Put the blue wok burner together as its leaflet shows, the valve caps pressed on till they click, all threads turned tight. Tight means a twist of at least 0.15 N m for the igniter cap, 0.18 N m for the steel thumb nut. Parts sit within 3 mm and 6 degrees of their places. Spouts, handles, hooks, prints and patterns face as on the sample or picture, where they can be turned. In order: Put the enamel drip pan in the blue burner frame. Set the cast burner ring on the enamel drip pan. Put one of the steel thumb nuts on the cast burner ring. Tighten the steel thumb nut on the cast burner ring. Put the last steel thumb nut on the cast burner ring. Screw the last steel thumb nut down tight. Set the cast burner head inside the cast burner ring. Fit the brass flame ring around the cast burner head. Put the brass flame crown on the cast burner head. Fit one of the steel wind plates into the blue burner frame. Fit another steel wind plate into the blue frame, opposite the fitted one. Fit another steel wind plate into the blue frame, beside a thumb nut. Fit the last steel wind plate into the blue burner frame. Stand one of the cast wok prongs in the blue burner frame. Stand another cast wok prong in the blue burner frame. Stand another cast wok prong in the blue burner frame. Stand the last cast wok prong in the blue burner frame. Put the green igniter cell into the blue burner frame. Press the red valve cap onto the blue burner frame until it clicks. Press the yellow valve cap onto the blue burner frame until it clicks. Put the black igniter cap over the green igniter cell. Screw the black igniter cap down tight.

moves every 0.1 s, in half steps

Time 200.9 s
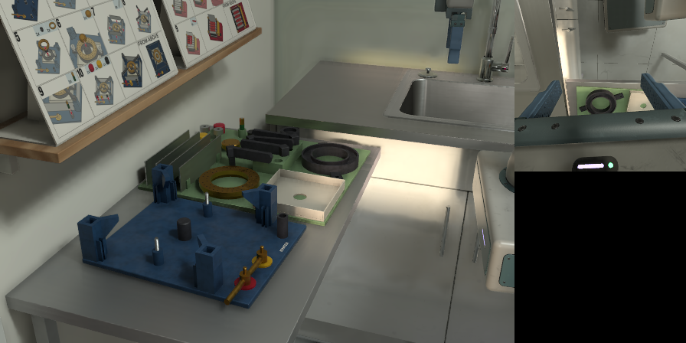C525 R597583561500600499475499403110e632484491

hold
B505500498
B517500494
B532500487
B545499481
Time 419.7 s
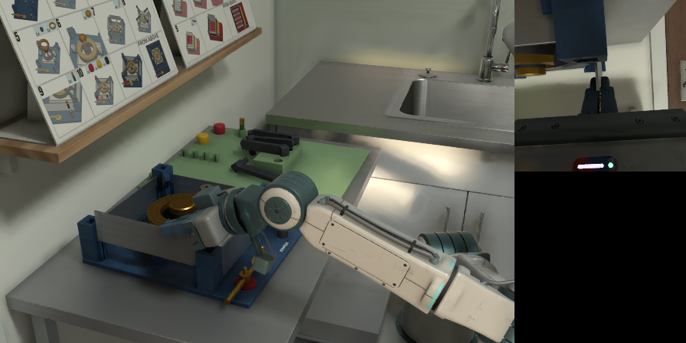C525 R460628465417543537459499409002e584633412

R500532500e499530489
R500536500e493538487
R500534500e495538488
R502524501e496526492
R500514500
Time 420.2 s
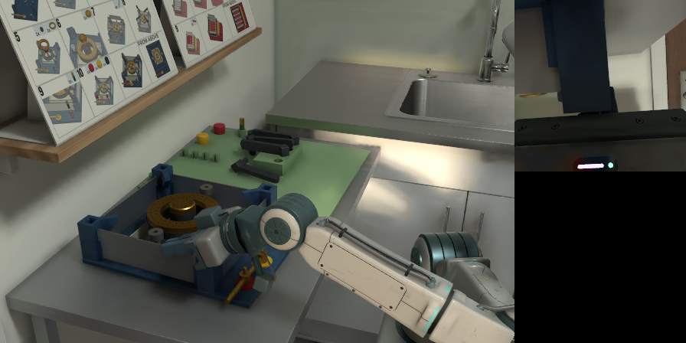C525 R460636465417543537459499409002e584641410

hold
hold
R500502500501500503511
hold
hold
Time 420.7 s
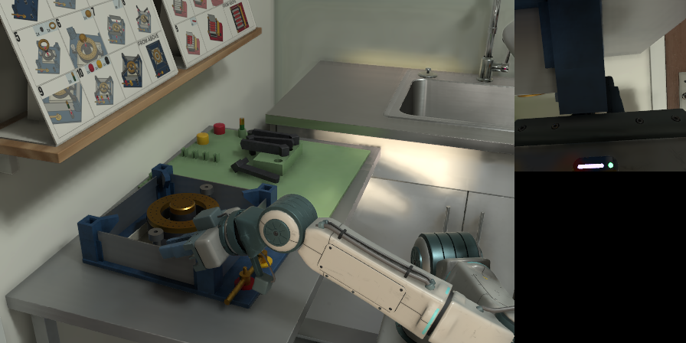C525 R460636465418543537459499409012e583642410

R503504505
hold
hold
hold
hold
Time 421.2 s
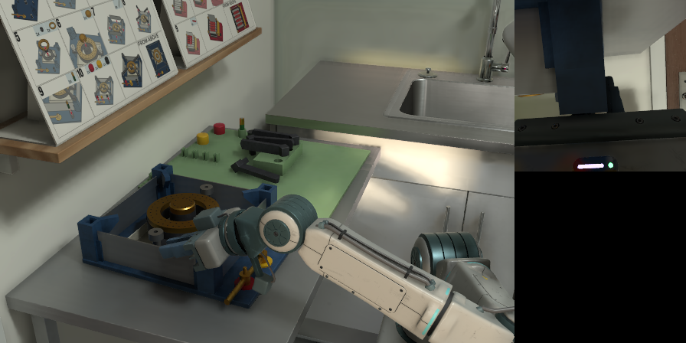C525 R460636465417542537459499409012e583642410

hold
hold
hold
R503480505e506474508
R507460511498500499500e505462512
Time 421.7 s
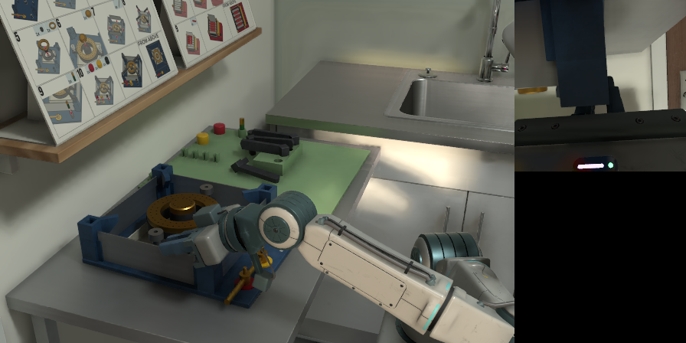C525 R460633466418543537458499409013e584640410

R524450529492496498500e502460513
R543458551487490494512e501460515
R560462567483486493500e501460515
R569468568483484495500e505456518
R572472571483482495500e505446525
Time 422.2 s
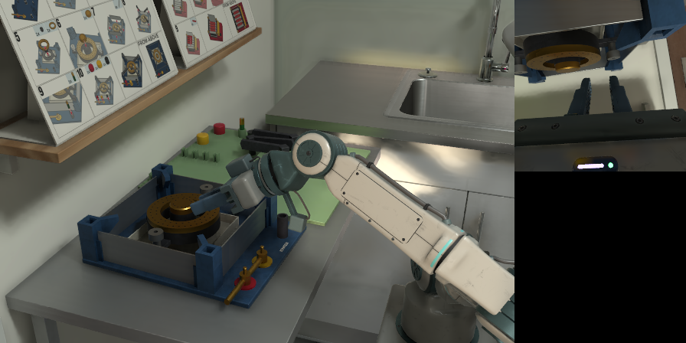C525 R474622480417551522469489406025e584629415

R573474574483482495500e500438532
R570476577483484495500e498432539
R569478579485486493500e503420551
R565482586488488492500e506414561
R562484589488488492500e501414570
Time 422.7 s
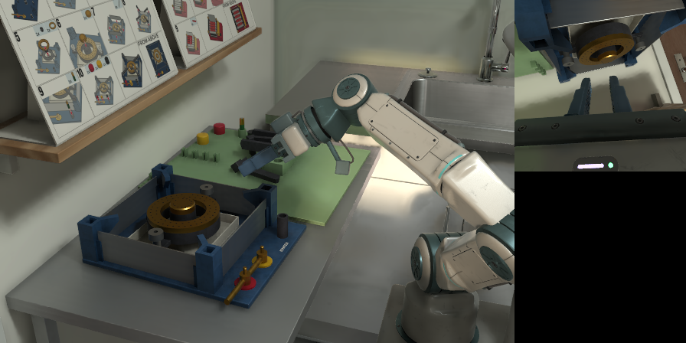C525 R493616502418557502482477404025e586609427

R555488593490490491500e506414580
R548490599495494490500e504420585
R541496603497496489500e490430583
R533500607500500487500e478440581
R526504611504502489500e477448581
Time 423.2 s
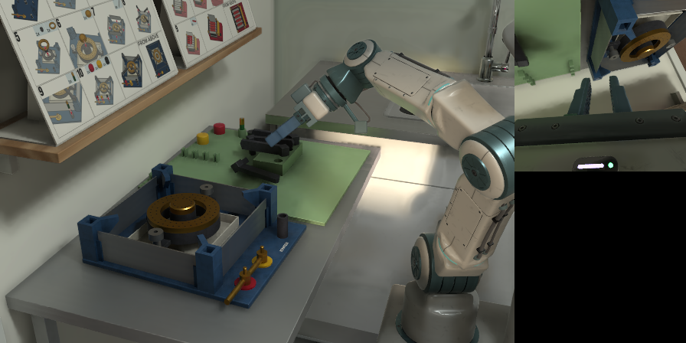C525 R504615530424565496484475404025e584588449

R519508611506506487500e477456581
R512514613509508486500e479462579
R506518613511510487500e482466578
R502526614512512489500e486472577
R498532611512514489500e490476577
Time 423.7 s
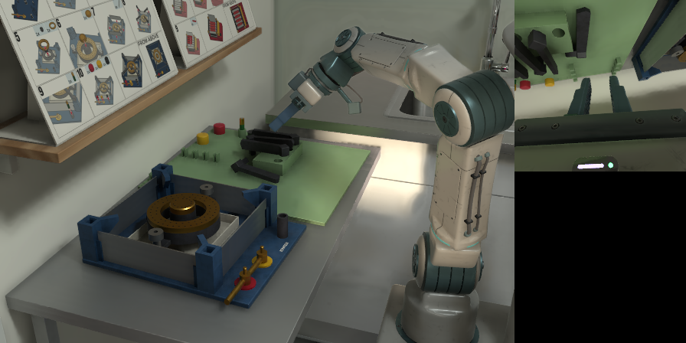C525 R506620560432573508474486405025e579578471

R497538610514516490500e495480576
R496542606513516492500e501482578
R496544593511514493500e504486573
R498540579510510495500
R499532556508508496500
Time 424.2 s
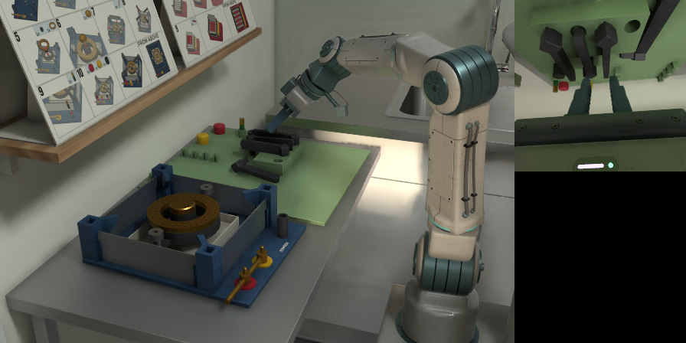C525 R505631585439576522463497407025e579574492

R502524539
R500512519503502499500
hold
hold
hold
hold
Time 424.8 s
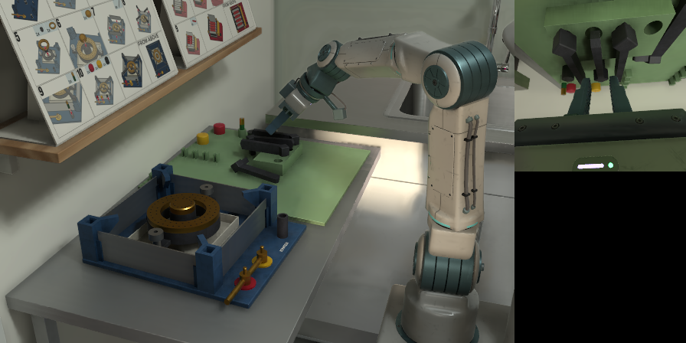C525 R505633589440576524461499408025e581573497

hold
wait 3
R500510500501500498500
R501522498
R503532499
R502534501
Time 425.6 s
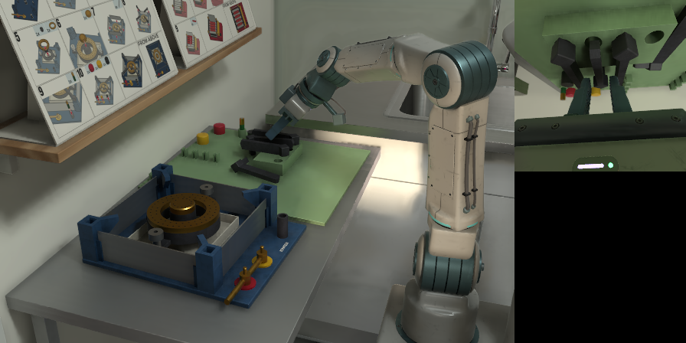C525 R505638588440576524461499408025e581573498

R502528501
R502516501
R502508501
R500502500
hold
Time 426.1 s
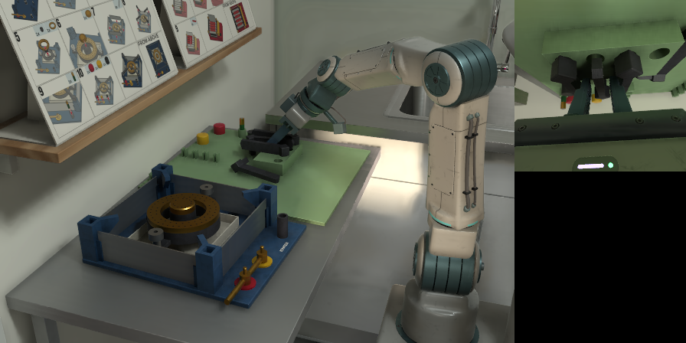C525 R506642588440576525461499408025e581573499

hold
R500500500500500500475
hold
hold
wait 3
R500488500
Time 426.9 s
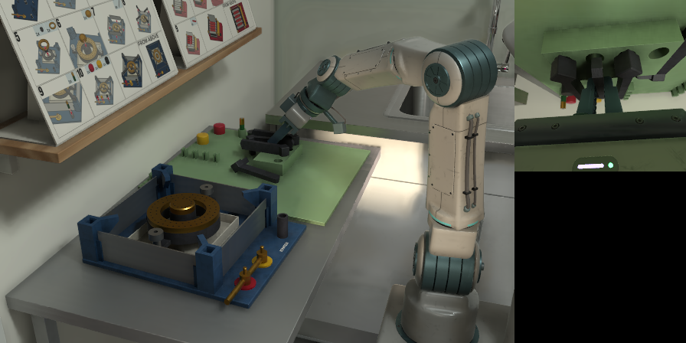C525 R506642588440576525461499408010e581573499

R500474500
R500458500
R499446497
R486434491499490504500
R469430480499478508500
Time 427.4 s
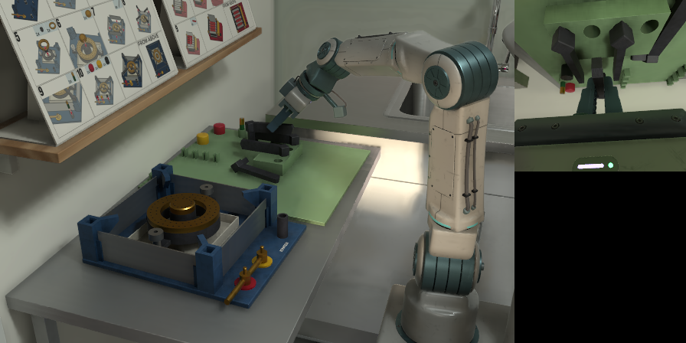C525 R504630587440577522464499407010e581573497

R455444465497470510500
R444458446495466509500
R437472434493464510500
R435482427491464510500
R433486420491464510500
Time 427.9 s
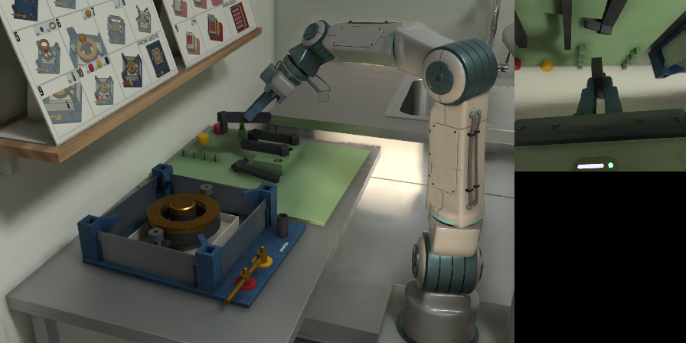C525 R490620573430572497495491401010e582573503

R430490415491464510500
R428492408491466510500
R431494407493470508500
R433496405496474507500
R436496404496478507500
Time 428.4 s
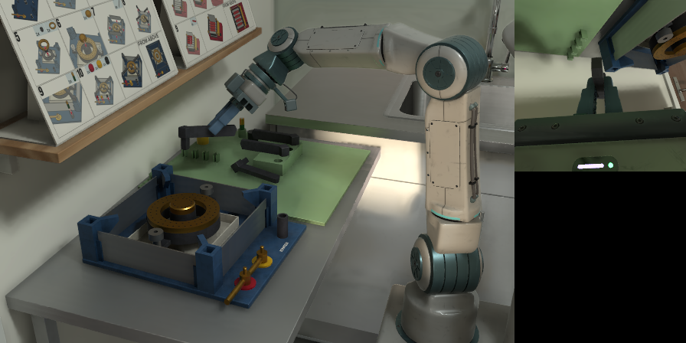C525 R471619548430566472525485404010e581573510

R438498405496482507500
R440498403500488506500e493502515
R442500404503492505500e493502508
R445500407
R445502401505500504500
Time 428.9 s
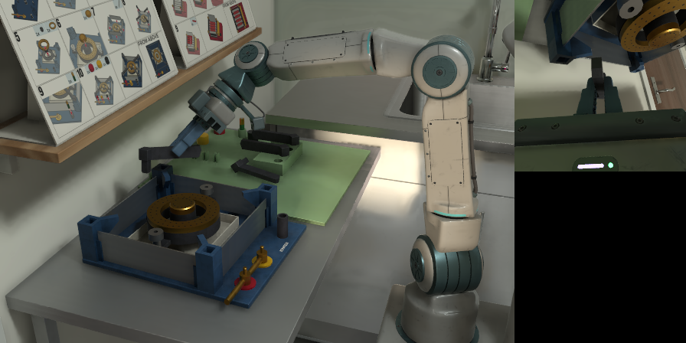C525 R455619522432563464536486408010e578574513

R449502404508502502500
R449502404511504499500
R450502407511504497500
R454502412511502497500
R461500425512500495500
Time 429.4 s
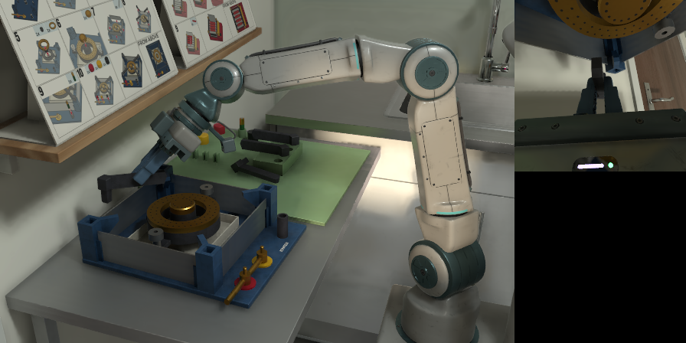C525 R442621496432568472533495406010e570575515

R471500445510498495500
R480500462506496495500
R491500482
hold
hold
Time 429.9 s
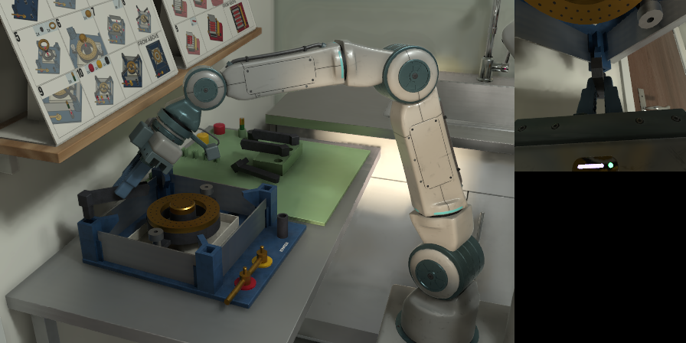C525 R437622487436572475535498406010e563577515

R499498502
hold
R499500502499498502500
R499504502
R499510502
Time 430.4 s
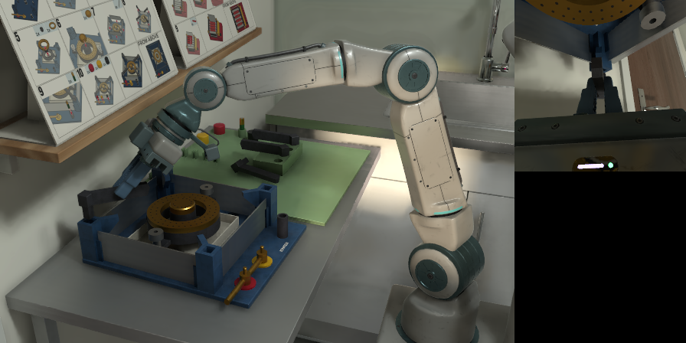C525 R437622487435572474536498407010e562577516

R503514499
R503520499
R500526500
R500526500
R500516500
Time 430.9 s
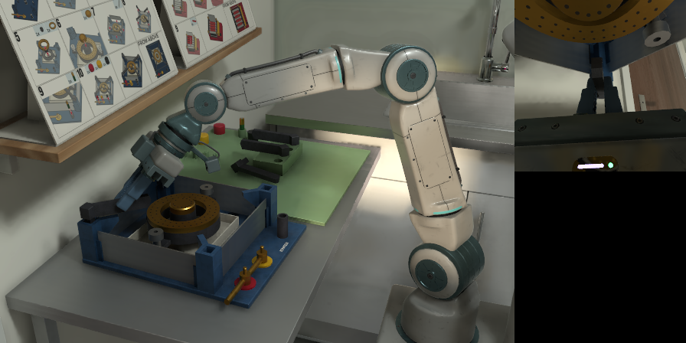C525 R437628487435572474536498407010e562578516

R500508500
hold
hold
R500500500500500500514
hold
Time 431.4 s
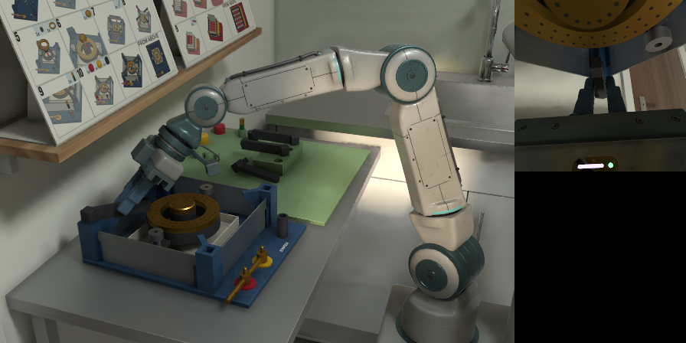C525 R437630487436572474536499407024e562578516

hold
hold
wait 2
R500478500
R505458504500502500500
R529456515501512498500
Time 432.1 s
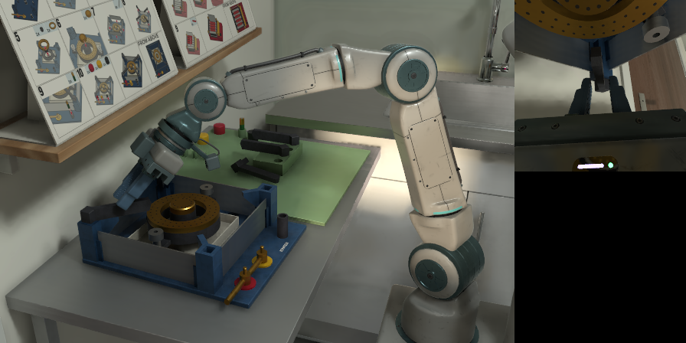C525 R438625487435572474535499407024e563577516

R552468533502522494500
R570480551501526490500
R578494567500528487508
R577506575502528488500
R574512578502526488500
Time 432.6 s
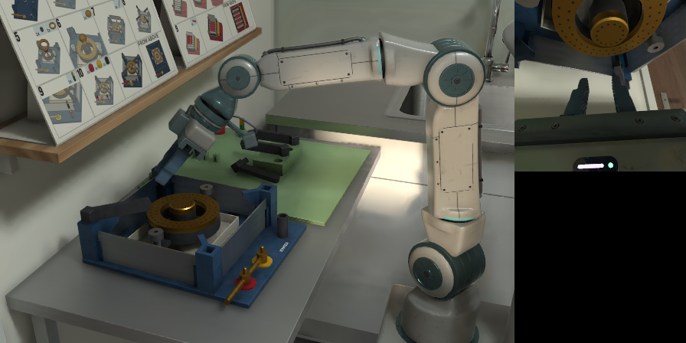C525 R455621502437577490513498401032e580573501

R573516580500524485500
R573516580500524485500
R571520579500526485500
R571520579500526487500e518502464
R571520579500524487500e514504469
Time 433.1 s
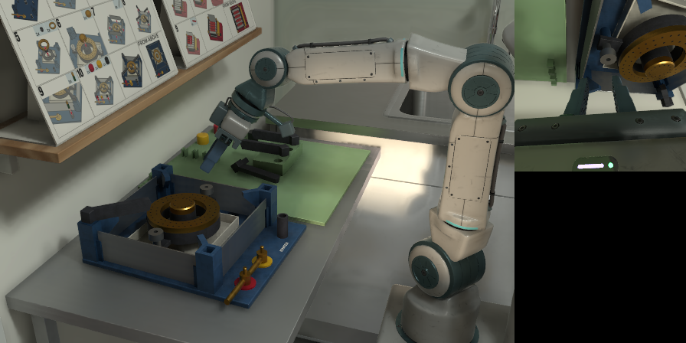C525 R474626523446584504489497401032e588573490

R571522579500524487500e509504478
R571524579498524487500
R570526577498526487500
R571530575496526486500
R567534572496526486500
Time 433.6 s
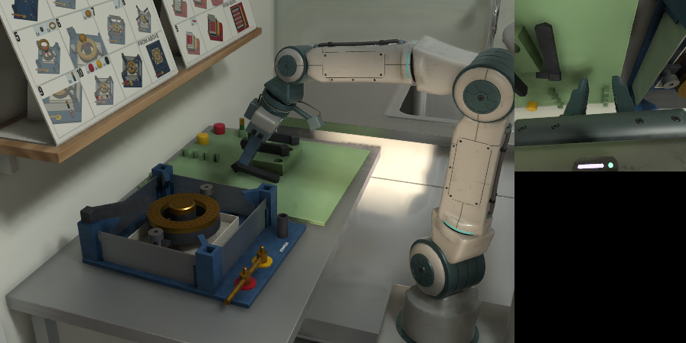C525 R493633544458590513466498406032e590574486

R559538565497524489500
R548542553497522489500
R535536536496518492500
R524526524497512495500
R513512512499506496500
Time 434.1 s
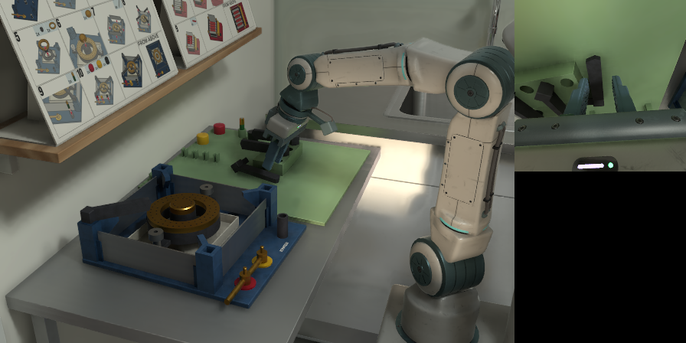C525 R505642557469594516450498413032e588574489

hold
hold
R498510499499500502500
R497522501
R497532501
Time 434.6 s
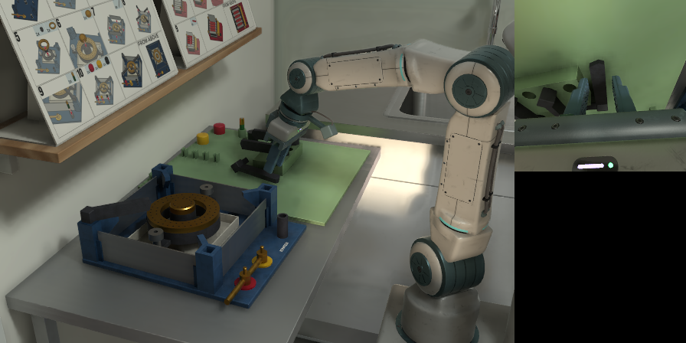C525 R505645558469594516449498414032e588573490

R496534501
R498528499
R500516500
R500506500
hold
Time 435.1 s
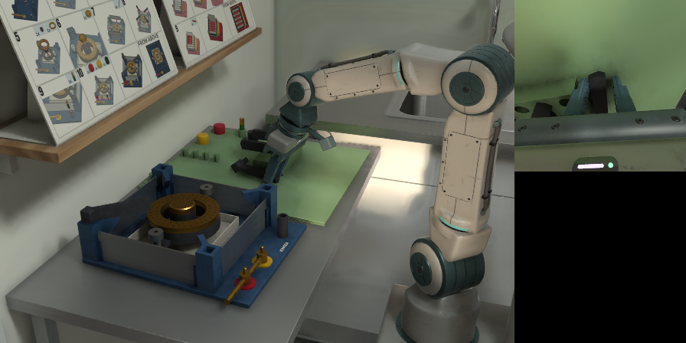C525 R505651558469594516449498414032e587573492

hold
R500500500
R500500500500500500468
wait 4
R499500497500498500500
hold
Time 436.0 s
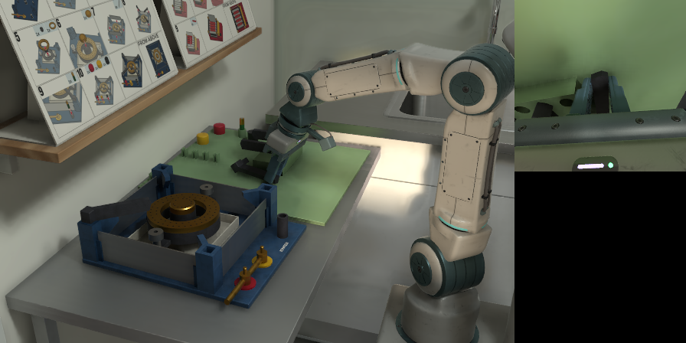C525 R505651558469594517449499414022e587573492

hold
hold
R498500499499498502500
Re511498512
Re515498517
Re514498515
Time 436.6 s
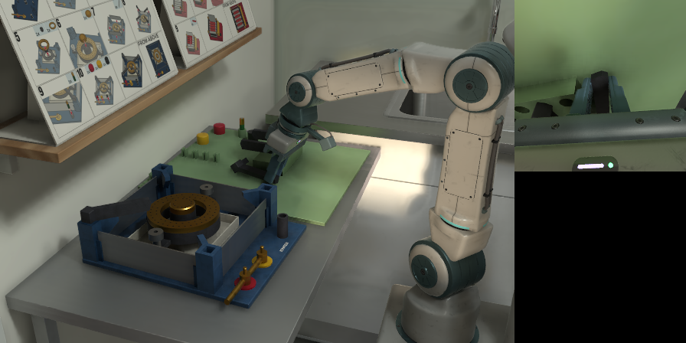C525 R505651558469594516449498414022e589573494

Re512500514
hold
Re511500512
hold
Re512500514
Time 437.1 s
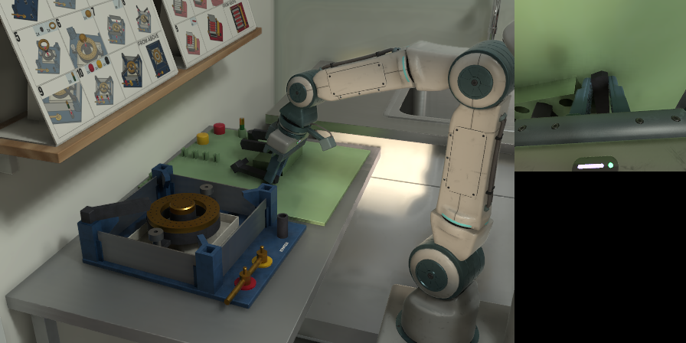C525 R505651558469594517449498414022e591573497

hold
Re512500516
hold
Re512500516
hold
